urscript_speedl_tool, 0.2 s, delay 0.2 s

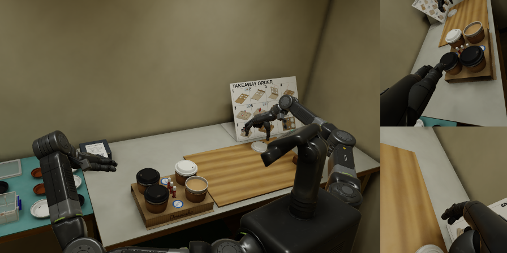R 385 837 1351, -1 100 0, -93 -1 36, 86, tips 15 -4 125, 24 97 125, 6 97 125, -10 41 66, -22 39 59. L -258 713 799, 0 100 0, -53 0 -85, 30, tips 56 -104 75, 26 -143 96, 4 -153 102, -18 -145 97, -40 -123 85. Base. Camera 933, 4 51 86, 100 -7 0

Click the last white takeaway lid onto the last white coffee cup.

speedl(in_tool([-0.042, -0.022, 0.041, 0.00, 0.00, 0.00]), a=5) # right
rq_move(27) # right
set_thumb([0.000, 0.000, 0.000]) # right
set_index([0.000, 0.000, 0.000]) # right
set_middle([0.000, 0.000, 0.000]) # right
set_ring([0.000, 0.000, 0.000]) # right
set_little([0.000, 0.000, 0.000]) # right
speedl(in_tool([0.000, 0.000, 0.000, 0.00, 0.00, 0.00]), a=5) # left
rq_move(177) # left
set_thumb([0.000, 0.000, 0.000]) # left
set_index([0.000, 0.000, 0.000]) # left
set_middle([0.000, 0.000, 0.000]) # left
set_ring([0.000, 0.000, 0.000]) # left
set_little([0.000, 0.000, 0.000]) # left
set_base([0.000, 0.000, 0.00])
